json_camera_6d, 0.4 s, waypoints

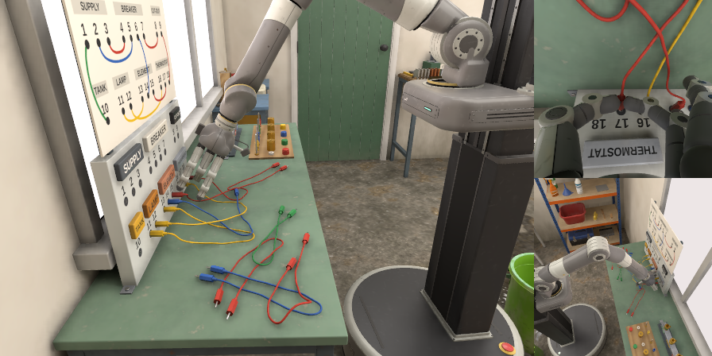R -208 -2 1053, -48 82 30, 1 34 -94, 4, tips 0 -17 159, 30 96 176, 0 11 161, -30 94 177. Camera 479, -4 -91 -41
{"arm": {"position": [-0.208, -0.002, 1.053], "rotation": [0.876, 0.450, 0.176, 0.012, 0.344, -0.939], "gripper": 0.004, "thumb": [0.000, -0.017, 0.159], "index": [0.030, 0.096, 0.176], "middle": [0.000, 0.011, 0.161], "ring": [-0.030, 0.094, 0.177]}}

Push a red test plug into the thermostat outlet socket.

{"arm": {"position": [-0.209, -0.002, 1.051], "rotation": [0.900, 0.398, 0.178, 0.034, 0.343, -0.939], "gripper": 0.000, "thumb": [0.000, -0.006, 0.152], "index": [0.030, 0.095, 0.176], "middle": [0.000, -0.005, 0.151], "ring": [-0.030, 0.094, 0.177]}}
